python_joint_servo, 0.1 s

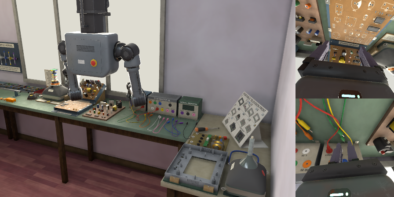R joints 5 9 -33 95 -7 -73 28, 475 -60 80, 38 9 -92, -23 97 0, 21. L joints -5 -10 34 124 53 -100 -87, 337 439 184, 39 -1 -92, 2 100 0, 94. Torso joints 529. Base. Camera -1500 -1006 887, 87 36 -33, 38 -92 0
right.servo_j([0.090, 0.153, -0.578, 1.652, -0.117, -1.271, 0.492])
right.gripper.move(0.021)
left.servo_j([-0.083, -0.175, 0.585, 2.165, 0.918, -1.742, -1.523])
left.gripper.move(0.094)
torso.move(0.529)
base.move(0.000, 0.000, 0.000)

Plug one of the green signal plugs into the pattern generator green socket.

right.servo_j([0.020, 0.152, -0.481, 1.703, -0.239, -1.249, 0.418])
